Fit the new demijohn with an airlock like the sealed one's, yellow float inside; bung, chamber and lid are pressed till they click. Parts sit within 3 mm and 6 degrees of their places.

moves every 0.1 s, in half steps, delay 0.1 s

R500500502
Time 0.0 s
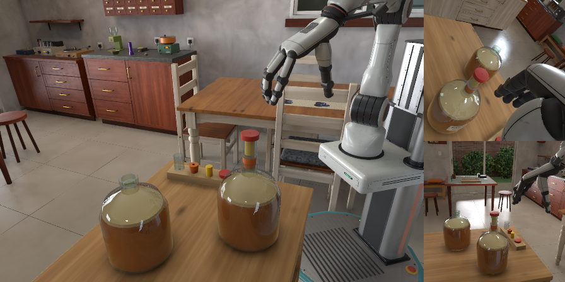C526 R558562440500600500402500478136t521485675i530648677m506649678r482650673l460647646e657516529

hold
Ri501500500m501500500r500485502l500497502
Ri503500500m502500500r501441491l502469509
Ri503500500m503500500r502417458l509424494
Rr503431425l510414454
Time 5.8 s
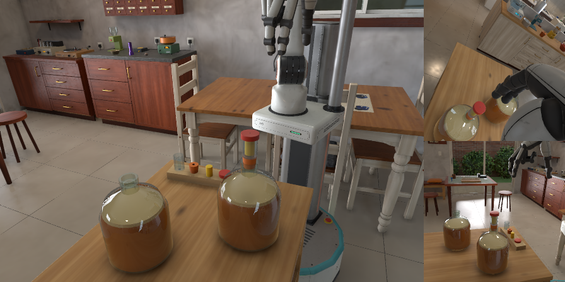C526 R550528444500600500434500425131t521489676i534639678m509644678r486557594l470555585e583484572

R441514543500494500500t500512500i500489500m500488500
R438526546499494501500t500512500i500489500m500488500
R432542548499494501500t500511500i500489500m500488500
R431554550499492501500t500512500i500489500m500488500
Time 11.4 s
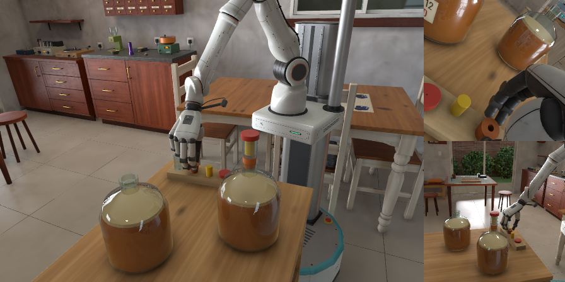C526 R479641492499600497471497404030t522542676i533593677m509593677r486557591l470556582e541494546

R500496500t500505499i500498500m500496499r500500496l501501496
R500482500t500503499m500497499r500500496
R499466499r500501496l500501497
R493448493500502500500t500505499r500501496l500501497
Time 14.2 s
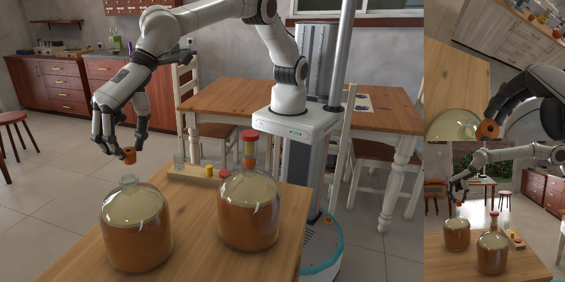C526 R449580406498600499427498431029t521542676i533592678m509592678r486560579l469559572e539510511

R503498497t500506499i500497499m500496499r499501500
R500498503
hold
Rt501507498
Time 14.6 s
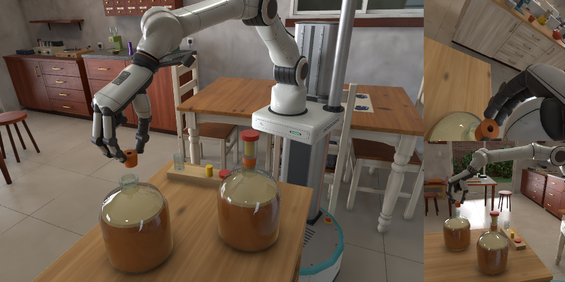C526 R449581404498600498427497431029t521541677i534592678m509592678r485561580l469559572e539511510

hold
hold
R500498506
hold
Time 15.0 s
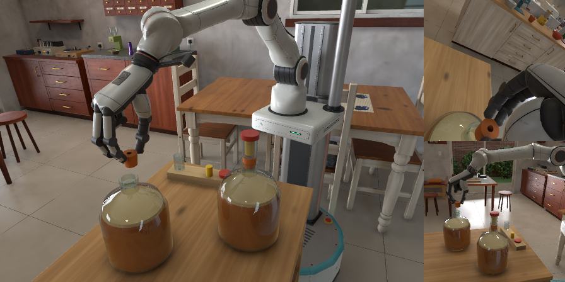C526 R449581404498600498427497431029t521542676i534592678m509592678r485561580l469559572e539511510

hold
hold
R496506499497500500500
R493516496496500499500
R490528496494500497500
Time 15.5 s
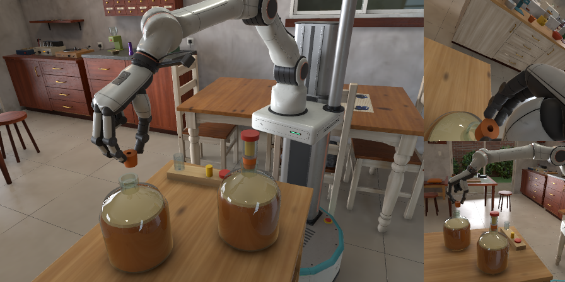C526 R449581404497600497427496431029t521542676i534592678m509592678r485561580l469559572e539511511

R489530494
R491528497
R499526499499500499500
R501520501
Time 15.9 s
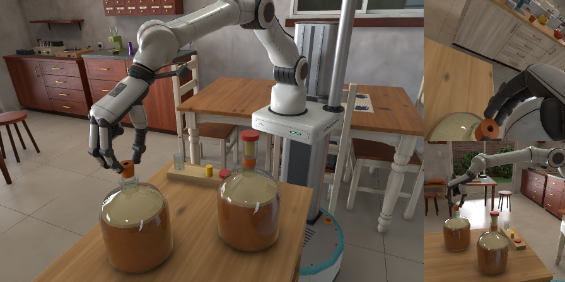C526 R446588403499600495427496431029t521542676i534592678m509592678r485561580l469559572e536513509

R501516501
R500508503
hold
R501498504499502501500
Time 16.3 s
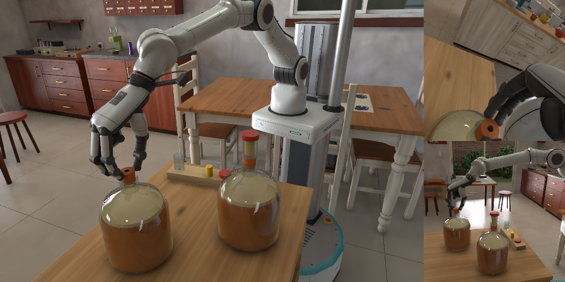C526 R446592403500600495427496431029t521542676i534592678m509592678r485561580l469559572e536514509

hold
R501498501500500500500
hold
hold
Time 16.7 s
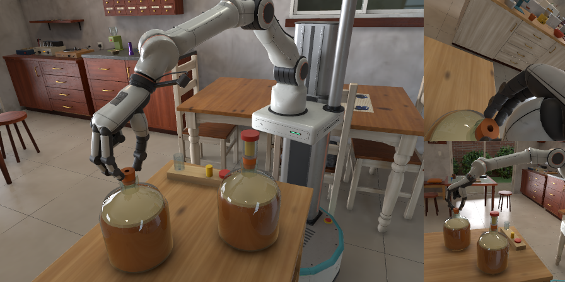C526 R446592403499600494427496432029t521542676i534592678m509592678r485561580l469559572e536514509

Rt502509498i499496499m499494498r500500501l501500501
R501500501t503520494i498490497m499489495r500499502l501499502
R501506501t504532489i498484495m499484493
R501510501t503534488i498483495m499484493r500500499l501500500
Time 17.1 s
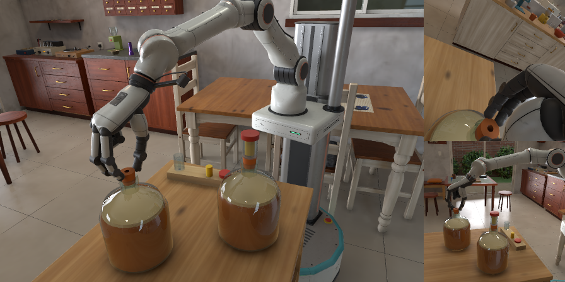C526 R446592403499600495427496432028t522542676i533592678m508591678r486561581l469559573e536514509

R500512503t503536487i498483494m500483493l500501499
R500516503t504540484i497480493m500481492r500501498
R501520504t505545482i496478493m499479491l500501499
R503524503t505547480i496478492m499478490
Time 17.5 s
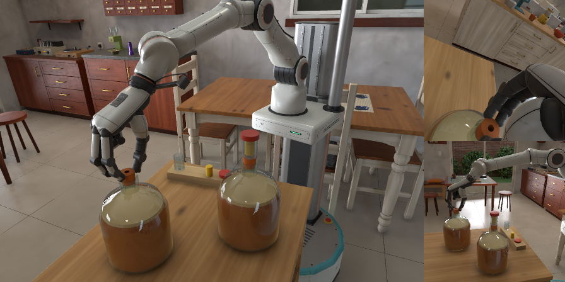C526 R446593402499600494427495432026t522543676i534590677m509590677r486561580l469559573e536514509

R501530501t505546480
R500534503t505545481i497479493
R501538504t505544481m499479491
R503542503t505543482i497480493m499480491
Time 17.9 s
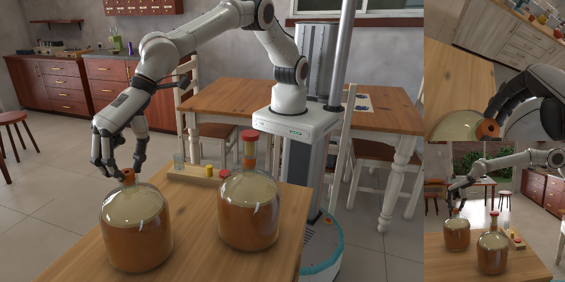C526 R446593402499600494427495432025t522543676i534590677m509590677r486561580l469560572e536514509

R501548501t504542483i497481494m499480492
R500552503t504541484m499481492
R500494500501500499500
hold
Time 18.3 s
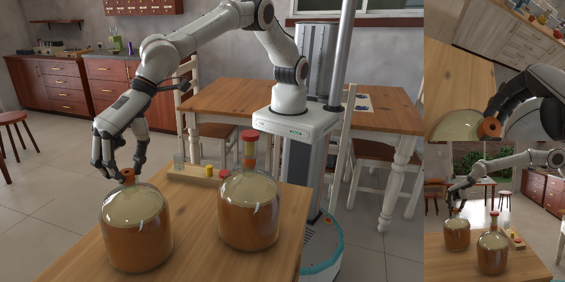C526 R446594402498600493427494432024t522544676i535590677m508589676r486561580l469560572e536515509

hold
hold
hold
hold
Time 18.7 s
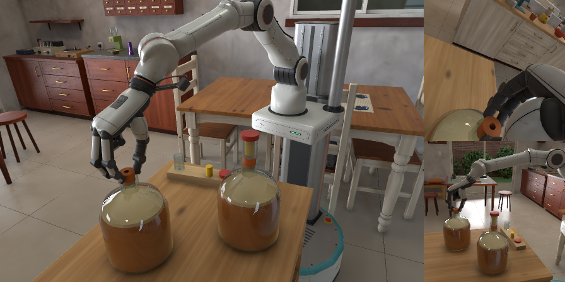C526 R446594402499600494427496432024t522544676i535590677m508589676r486561580l469560572e536515509

R503492503500500500500t503536486i496483494m500484493
R503486503t503534488i497484495m500485494
Rt503530490i497486496m500486495r500501499
R500494503t502523493i498489497m500490497l500500499
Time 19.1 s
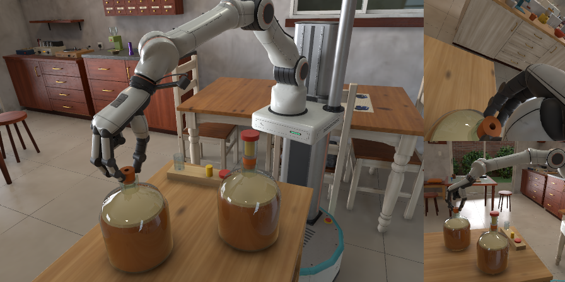C526 R447592402499600495427496432024t522544676i534590678m508589677r486561580l469560572e536514509

Rt501521494i498490497
Rt501520494
Rt501520494i498490497m501490496l501500500
R501502501
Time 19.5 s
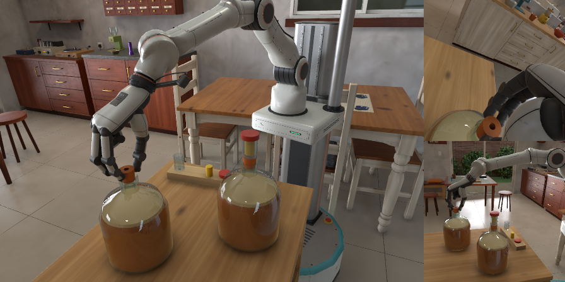C526 R447592402499600495427496432025t522544676i534591678m508589677r486562579l468560572e536514509

R501508501t502522493m500489496
R500510503
R500510503
R501510501t502523492i498489496m500488495
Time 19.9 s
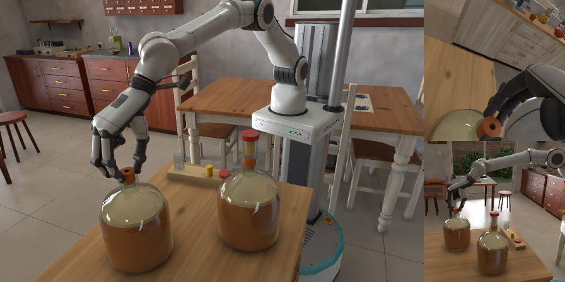C526 R446593402499600495427496432025t522544676i534591678m508589677r486562579l469560572e536514509

R503512503t502528490i497487495m500487494
R503518503t503533488i497485495m500484493
R501522501t504543482i496480493m500480491
R501526501t505545481i496479493m500479491
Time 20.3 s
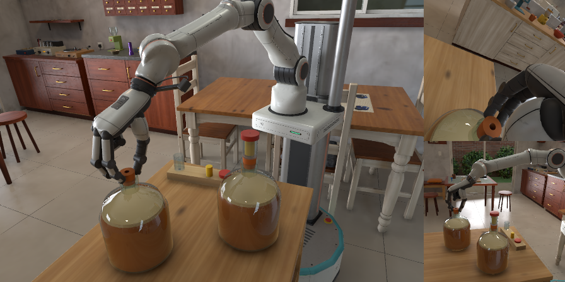C526 R446594402498600494427495432024t522544676i534590677m508589676r486562579l469560572e536514509

R501530501t505546480i496478492
R501534501
R501540501t504544481i497479493m499480492
R501544501t504543482i497480493m499481492
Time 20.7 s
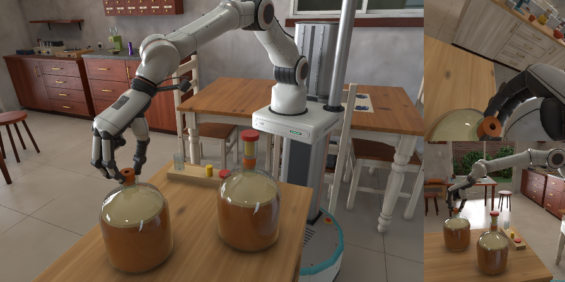C526 R446594403498600494427494432024t522544676i534590677m508589676r486562579l469560572e536514509

R501550501t504541483i497481494m500482493
R500554503t504539484i496482494
R501560501
R501564501t503538485m500483494
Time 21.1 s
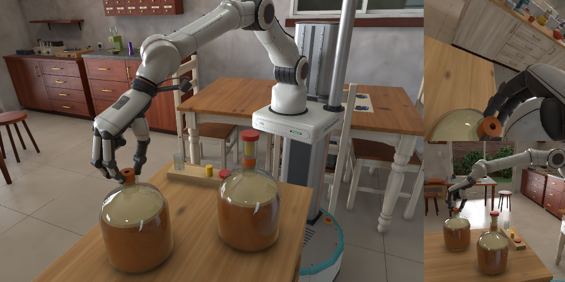C526 R446594403498600494427494432024t522544675i534590677m508589676r486562579l469560572e536514509

R497502497500500500500t504540484i497481494m500482493
hold
hold
hold
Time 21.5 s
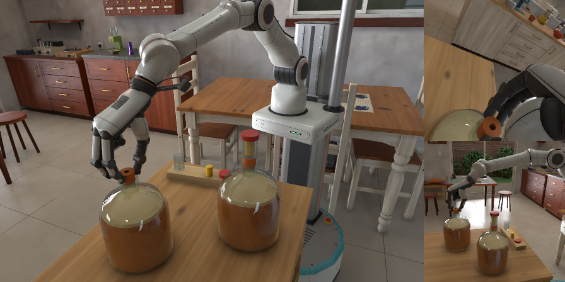C526 R446594402498600494427495432024t522544676i534589677m509588676r486562579l469560572e536514509

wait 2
R499500499t503538485i497483494m499483493
R499494499t503537486m499484493
Rt503535487i497484495m500484494
Rt503532488i497486495m500486494
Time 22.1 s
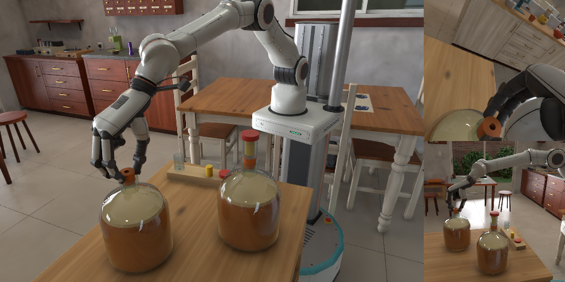C526 R446594402498600494427495432024t522544676i535590677m508588677r486562579l469560572e536514509

hold
Rt503532489m500486494
Rt502524493i498489497m500490496
R497494500t501508498i499496499m500496499
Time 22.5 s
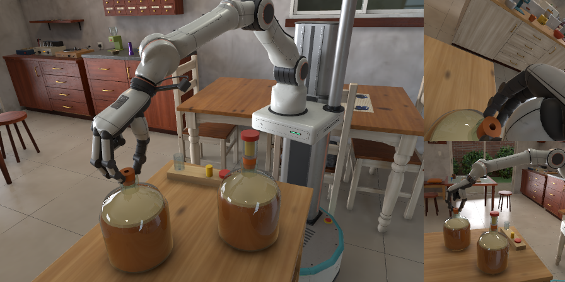C526 R446594402498600494427495432024t522543676i534590677m508588677r486562579l469560572e536514509

R499492501t500500499i500501500m500501500
R500490500t500499500i500502500m500502500
R500488500t500499500i500502500m500502500
R501484501t500499500i500502500m500502500
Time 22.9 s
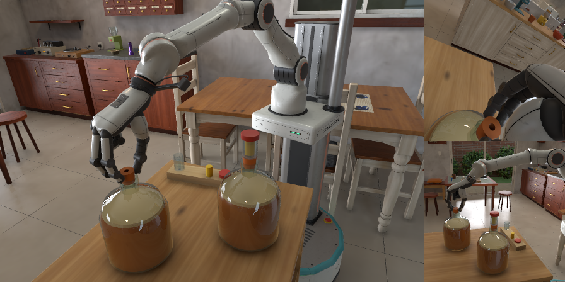C526 R446593402498600494427494432029t522541676i535591677m508590677r486562579l469560572e536514509

R500478503t500497500i500504500m500504500r500499502l500499502
R500474503t500496500i500504500m501505500l501496504
R500478503i499503500r500497508l501498505
R501486501m501502501r500498505l501498508
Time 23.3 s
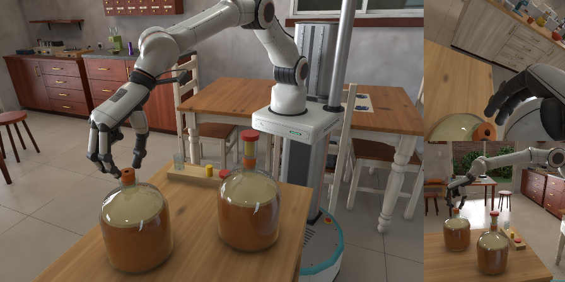C526 R446589402498600493427494432036t522537676i535595678m508594677r486561581l469558574e537513509

Rt500500501m500501501r500498509l501499507
Rr500499507l501499505
Rr500499506
Rl501500502
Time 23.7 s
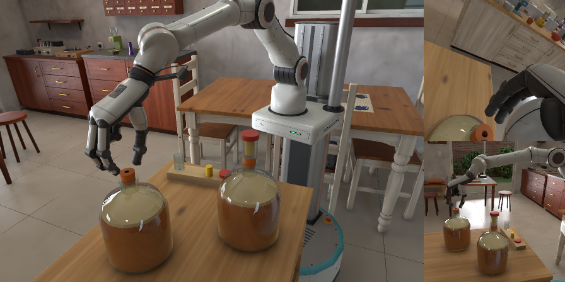C526 R446587402497600494427494432039t522536677i534597678m509596678r486558591l470556582e537513509

hold
Rt500506500i500496501m500494500l500500502
Rt500512500i500491501m500488500l500500501
Rt499513500i500489500m500487500
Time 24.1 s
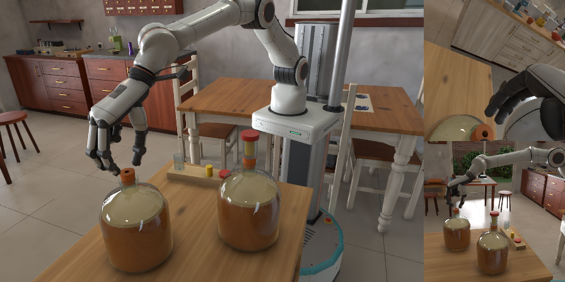C526 R446588402498600494427494432033t522539677i534595678m509593678r486557593l470555584e537513509

Rt499512500i500486500m500489500
Rt501511497i499493498m500495498r500500499l500500499
Rt500501500i500498500m500498500r500500501l501500500
Rt500502499i500498499m500498499
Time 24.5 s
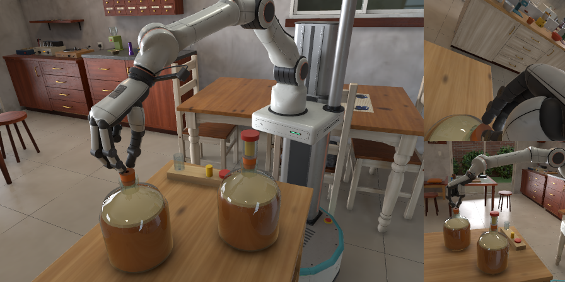C526 R446588402498600494427494432004t522555676i533581677m509580677r486557593l470555584e537513509

Rt501517494i499489497m499491496r500500498l500500498
Rt500500501i500499500m500499500r499500500l500500501
Rt501505498i499498499m500498499r500500499l500500499
R500500503t500498501i500502501m500501501r500500496l501501496
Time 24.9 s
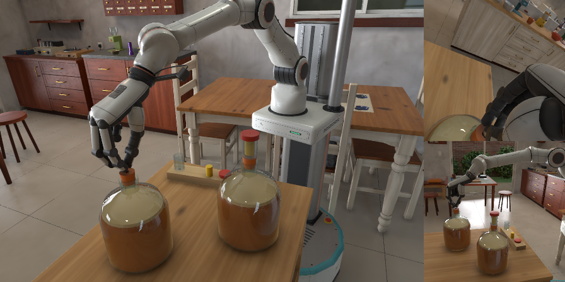C526 R446588402498600494427494432000t522559675i533577677m508577676r486557593l470555584e537513509

R500504503t500495501i501501501m500502501r500500501l500500501
R500508503i501502501l500500502
R500510503r500500503
R501510501
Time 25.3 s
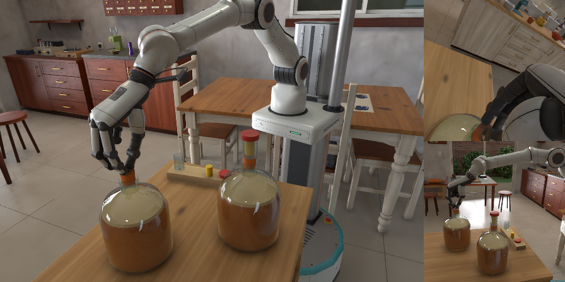C526 R446589402498600493427494432002t522555676i534579678m508579677r486557594l470556584e537513509

R503514503
R501518501t499498501
R500522503
R500528503t499497502
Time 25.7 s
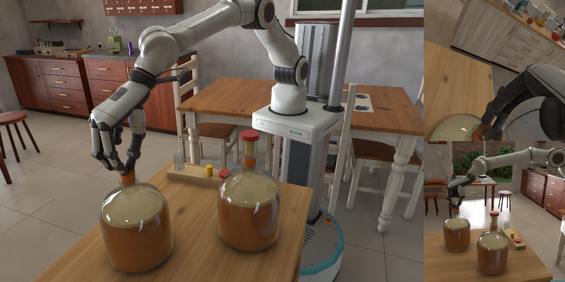C526 R446589402498600493427493432003t522555676i534579678m509579677r486557594l470556585e536513509

R500532503
R500536503
R500542503t499497501
R500546503t499496501
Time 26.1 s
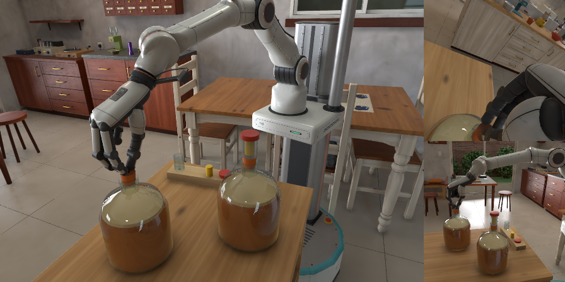C526 R446589402498600493427493432002t522556677i534579678m509579677r486557594l470556585e536514509

R499552501t499495501
R499556501t499494501
R499562501
R499502499t499494502
